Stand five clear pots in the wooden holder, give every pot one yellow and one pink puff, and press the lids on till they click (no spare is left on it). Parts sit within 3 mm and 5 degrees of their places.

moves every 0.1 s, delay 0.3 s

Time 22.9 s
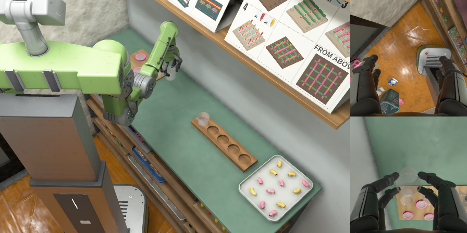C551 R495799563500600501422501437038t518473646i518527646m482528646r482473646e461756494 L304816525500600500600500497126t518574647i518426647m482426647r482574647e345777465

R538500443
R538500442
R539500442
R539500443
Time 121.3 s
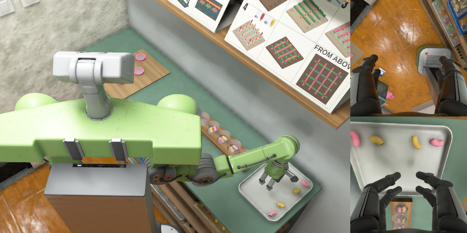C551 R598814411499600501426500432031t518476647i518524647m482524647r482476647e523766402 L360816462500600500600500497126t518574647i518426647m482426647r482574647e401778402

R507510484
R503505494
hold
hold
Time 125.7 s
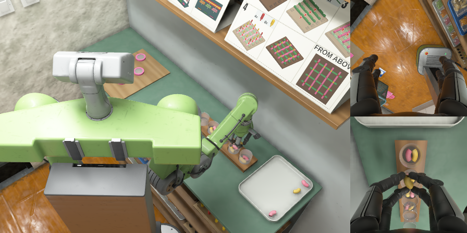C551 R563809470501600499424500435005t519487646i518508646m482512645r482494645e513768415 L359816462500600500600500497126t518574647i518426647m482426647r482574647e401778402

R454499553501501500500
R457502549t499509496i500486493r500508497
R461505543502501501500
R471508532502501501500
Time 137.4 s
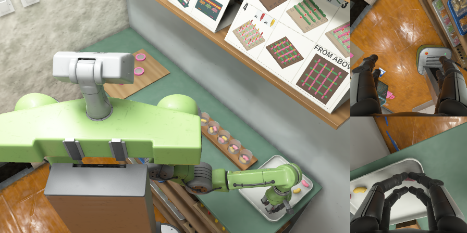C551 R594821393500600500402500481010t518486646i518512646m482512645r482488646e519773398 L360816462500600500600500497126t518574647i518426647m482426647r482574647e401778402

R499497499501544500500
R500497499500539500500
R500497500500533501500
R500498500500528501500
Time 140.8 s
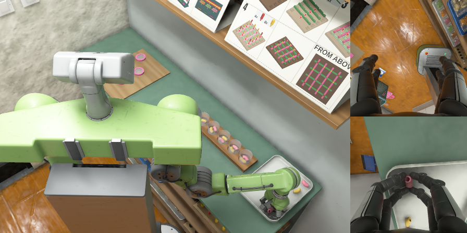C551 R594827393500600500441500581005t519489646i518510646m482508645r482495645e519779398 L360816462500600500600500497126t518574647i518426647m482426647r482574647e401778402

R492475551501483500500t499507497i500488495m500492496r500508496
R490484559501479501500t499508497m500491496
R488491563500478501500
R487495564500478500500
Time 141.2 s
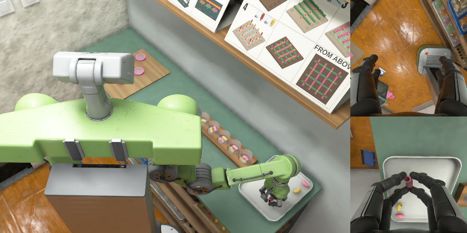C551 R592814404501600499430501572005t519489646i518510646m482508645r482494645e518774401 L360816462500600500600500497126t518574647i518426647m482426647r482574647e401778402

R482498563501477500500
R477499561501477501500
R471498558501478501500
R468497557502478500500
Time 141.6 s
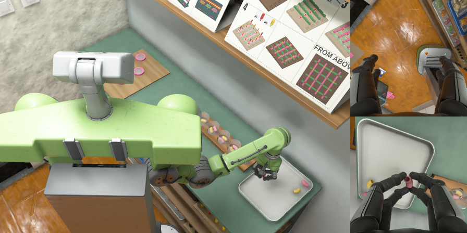C551 R587810430501600499411501546004t519489646i518509646m482508645r482495645e518772407 L360816462500600500600500497126t518574647i518426647m482426647r482574647e401778402

R464498555502477500500
R461498553501477500500
R458498550501477501500
R457498549501478501500
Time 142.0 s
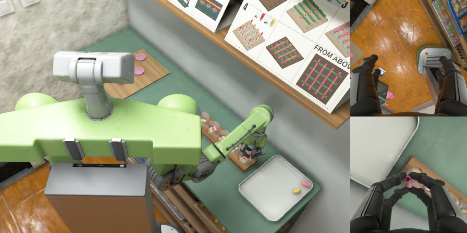C551 R575810455501600499401501515004t519489646i518510646m482508645r482495645e516771413 L360816462500600500600500497126t518574647i518426647m482426647r482574647e401778402

R455498548501478501500
R454498547501477501500
R454498546501477501500t500508496m500492497r500507497
R455500545501478500500
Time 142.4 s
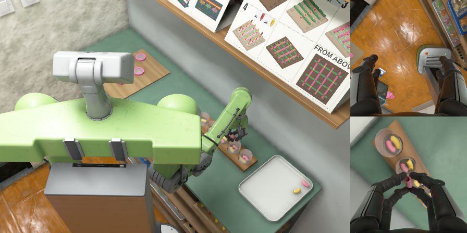C551 R558809477501600499402500483004t519489646i518509646m482508645r482495645e513770420 L359816462500600500600500497126t518574647i518426647m482426647r482574647e401778402

R458502542501480500500
R463505537501482501500
R473509526501487501500
R483511516502492501500
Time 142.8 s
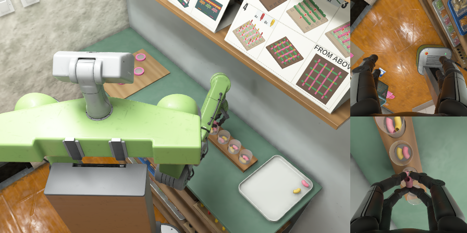C551 R539809496501600499412500452004t519489645i518510646m482508645r482495645e511769430 L359816462500600500600500497126t518574647i518426647m482426647r482574647e401778402

R492507507502496501500
hold
Rt499505498i500492497m500496498r500502499
hold
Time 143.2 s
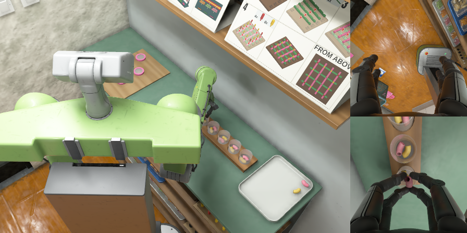C551 R529813506500600499422500438004t519489645i518510646m482508645r482494645e509770435 L359816462500600500600500497126t518574647i518426647m482426647r482574647e401778402

hold
hold
R501499499
hold
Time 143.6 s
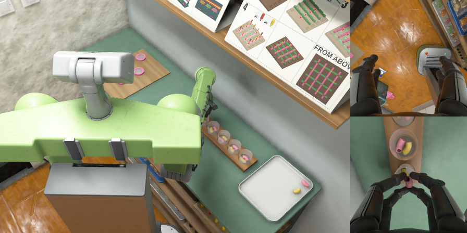C551 R528813507500600500422500437005t518489646i518510646m482508645r482494646e509770434 L359816462500600500600500497126t518574647i518426647m482426647r482574647e401778402

hold
hold
Rt500503498i500496498m500498499r500502499
Rt501500500i500499500m500499500r500501500
Rt500499500i500501500m500501500r500499500
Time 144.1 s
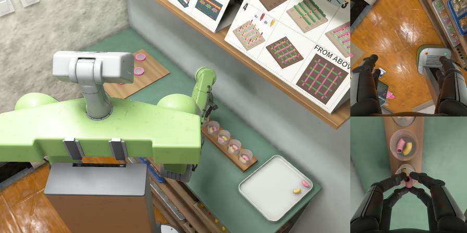C551 R529813506500600500422500438005t518489646i518510646m482508645r482494646e509770434 L359816462500600500600500497126t518574647i518426647m482426647r482574647e401778402

Rt500498500i500502500m500502500r500498500
Rt499498500i500502500m500503500r500497500
Rt500497500i500503500m500503500r500496500
Rt500494500i500507500m500508500r500489500
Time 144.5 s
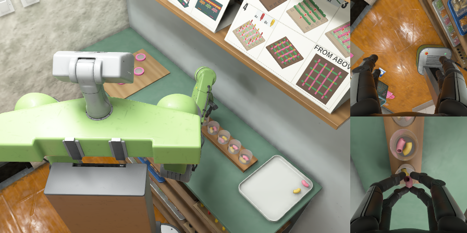C551 R529813507500600500422500438008t519487646i518511646m482509646r482493646e509770434 L359816462500600500600500497126t518574647i518426647m482426647r482574647e401778402

Ri500507501m500508501r500490501
Rt500497501m500507501r500492501
Rt500499501r500496501
R497497501t500495501i500506500m500507501r500493501
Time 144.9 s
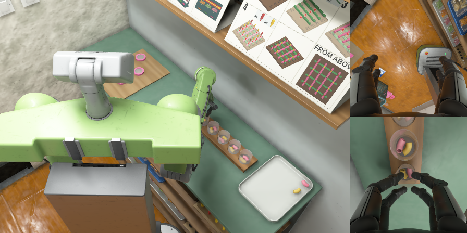C551 R529813507500600500422500438019t519481646i518517646m482516646r482484646e509770434 L359816462500600500600500497126t518574647i518426647m482426647r482574647e401778402

R490491504t500489500i500511500m500512500r500488500
R478492512t500484500i500516500m500516500r500484500
R462499521t500487500i500514500m500514500r500486500
R450507528t500492500
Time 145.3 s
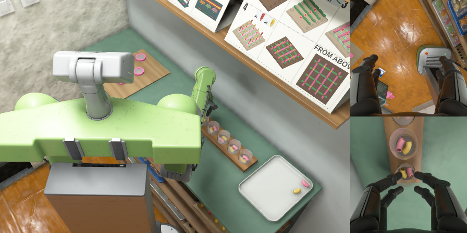C551 R527811507500600500422500438031t519476647i518523647m482523647r482477647e509769435 L359816462500600500600500497126t518574647i518426647m482426647r482574647e401778402

R445511531
R446512531i500502500
R451510528501500500500
R460508522
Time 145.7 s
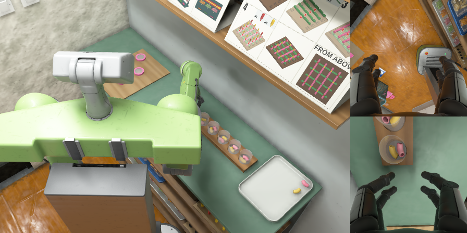C551 R508814518500600499422500438057t519463647i518536647m482537647r482463647e503769444 L359816462500600500600500497126t518574647i518426647m482426647r482574647e401778402

R470506516
R482503509
R493501504
R499500500
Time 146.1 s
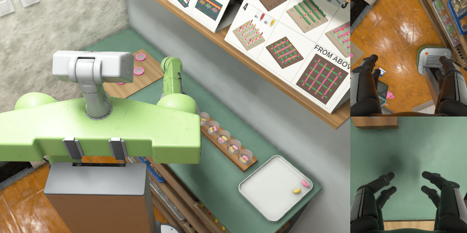C551 R491818529501600499422500438058t519463647i518537647m482537647r482463647e496766453 L359816462500600500600500497126t518574647i518426647m482426647r482574647e401778402

R501499499
hold
hold
hold
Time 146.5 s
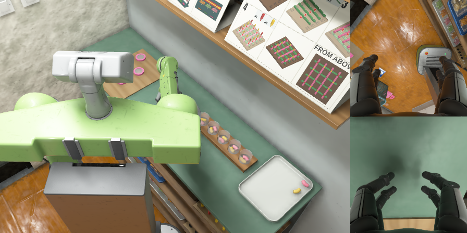C551 R489818530500600500422500438058t519463647i518537647m482537647r482463647e495766454 L359816462500600500600500497126t518574647i518426647m482426647r482574647e401778402

B503503500
B510509500
B517515500
B524522500
B531528500
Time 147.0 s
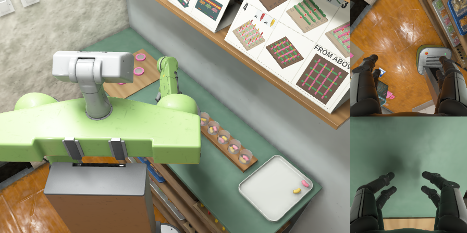C551 R488818530500600500422500438058t519463647i518537647m482537647r482463647e494766455 L359816463500600500600500497126t518574647i518426647m482426647r482574647e399778404

B537533500
B541537500
B545541500
B549543500
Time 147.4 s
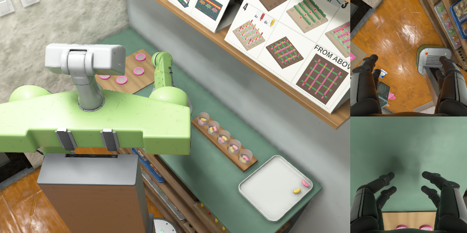C551 R479818542500600500422500438058t519463647i518537647m482537647r482463647e483766468 L349816474500600500600500497126t518574647i518426647m482426647r482574647e389778416

B551545500
B553547500
B553548500
B553548500
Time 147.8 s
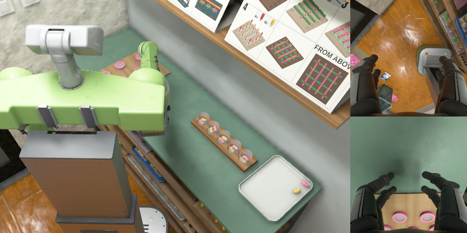C551 R462818562500600500422500438058t519463647i518537647m482537647r482463647e465766489 L332816494500600500600500497126t518574647i518426647m482426647r482574647e371778437

B551546500
B548543500
B544540500
B540536500
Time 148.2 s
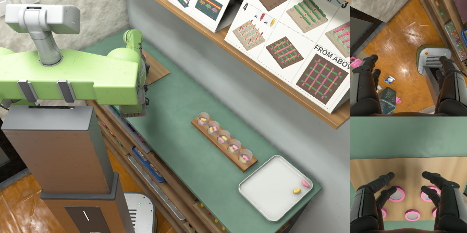C551 R442818585500600500422500438058t519463647i518537647m482537647r482463647e446766511 L312816517500600500600500497126t518574647i518426647m482426647r482574647e352778460

B536532500
B530527500
B523521500
B516514500
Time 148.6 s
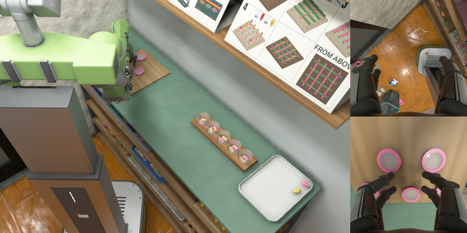C551 R426818604500600500422500438058t519463647i518537647m482537647r482463647e431766529 L296816536500600500600500497126t518574647i518426647m482426647r482574647e337778477

B509508500
hold
hold
hold
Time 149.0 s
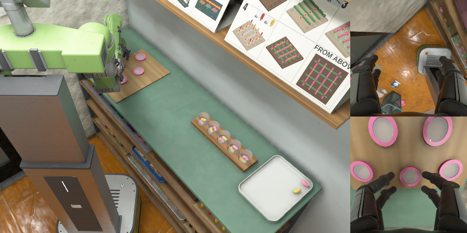C551 R418818613500600500422500437058t519463647i518537647m482537647r482463647e424766536 L288816545500600500600500497126t518574647i518426647m482426647r482574647e330778485

hold
hold
R498509499
R498518497
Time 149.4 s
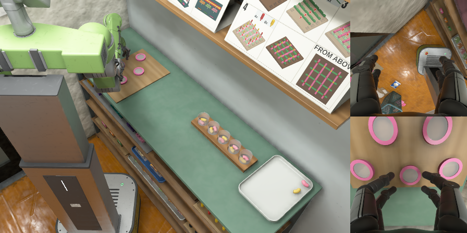C551 R418818613500600500422500438058t519463647i518537647m482537647r482463647e424766536 L289816545500600500600500497126t518574647i518426647m482426647r482574647e330778485

R499520496
R500516497t500503500i500497500m500497500r500503500
R500511498t500509500i500491500m500491500r500509500
R500506499t500512500i500488500m500488500r500512500
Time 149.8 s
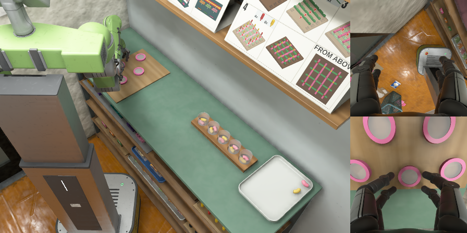C551 R417823613500600500422500437058t519463647i518537647m482537647r482463647e424768536 L288816545500600500600500497126t518574647i518426647m482426647r482574647e330778485

Rt500506500i500495500m500495500r500505500
Rt500506498i500490498m500491498r500509498
Rt500514495i500478493m500479493r500520493
Rt500521492i500468488m500469488r500530488
